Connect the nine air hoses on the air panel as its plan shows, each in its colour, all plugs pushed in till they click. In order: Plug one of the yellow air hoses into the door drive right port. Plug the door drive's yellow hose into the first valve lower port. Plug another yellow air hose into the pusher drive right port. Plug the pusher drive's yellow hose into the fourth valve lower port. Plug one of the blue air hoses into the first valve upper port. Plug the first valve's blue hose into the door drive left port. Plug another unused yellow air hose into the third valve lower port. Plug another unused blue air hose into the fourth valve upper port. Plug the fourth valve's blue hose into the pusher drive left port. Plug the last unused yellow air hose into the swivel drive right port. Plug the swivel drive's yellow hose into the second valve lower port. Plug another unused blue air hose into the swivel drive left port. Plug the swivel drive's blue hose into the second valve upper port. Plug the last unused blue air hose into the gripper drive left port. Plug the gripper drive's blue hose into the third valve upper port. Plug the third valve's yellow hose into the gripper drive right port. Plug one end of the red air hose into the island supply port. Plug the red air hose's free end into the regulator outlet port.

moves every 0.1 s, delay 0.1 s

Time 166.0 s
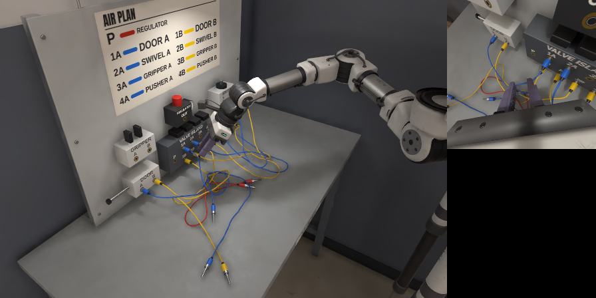C535 R480652451447583484470500595024e596593490

R508506467502466497500
R508507468502465497500
R509509470503465497500
R508512474503466497500
R508516479503466498500
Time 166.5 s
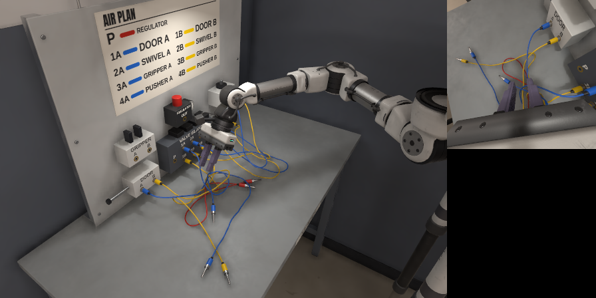C535 R484656435470587461420499561024e587602487

R507522485503466498500
R506526490504467499500
R504526493503470499500
R504523496503475500500
R503516497502482500500
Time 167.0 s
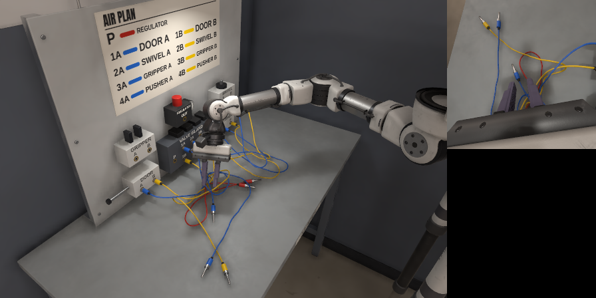C535 R487668429497590456400500508024e576610481

R502510499502488500500
R500505499501494500500
R500502500
hold
hold
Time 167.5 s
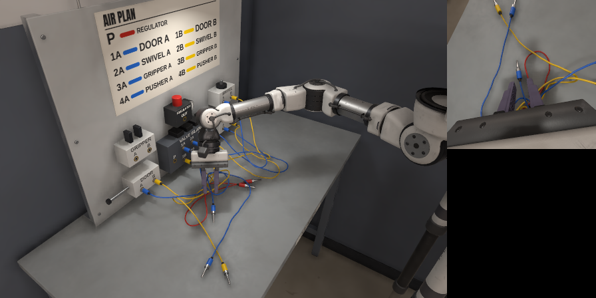C535 R488671428503591458400500493024e573611479

R501504498
R502509495501500500500
R504515492502500500500
R505519490502500500500
R504521489
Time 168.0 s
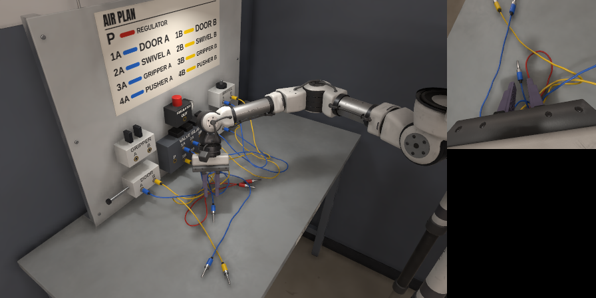C535 R489676426503591460400500493024e573613479

R503522490501500500500
R502518491
R501513494
R500506497
hold
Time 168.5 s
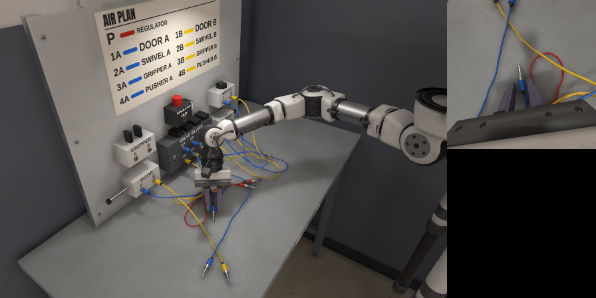C535 R490685422503592461400500493024e572617478

R500500500
R500500500500500500476
hold
hold
hold
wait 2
